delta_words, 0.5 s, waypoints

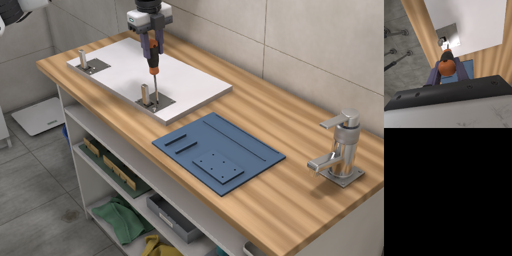R -126 580 1204, 0 100 0, 78 -1 62, 31. Camera 778, -2 57 82, 100 4 0

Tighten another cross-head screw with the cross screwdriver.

R left 4 down 1 away 2 cw 68 close 9
